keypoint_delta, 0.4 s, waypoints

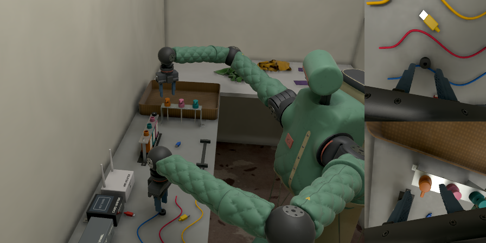R -75 770 1634, 0 100 0, 92 0 40, 56. L -73 899 947, 0 100 0, -40 0 -92, 40. Camera 948, 0 50 87, 100 0 0

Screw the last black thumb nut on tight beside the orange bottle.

R500500499499500500499500500 L502529500501500500500500500
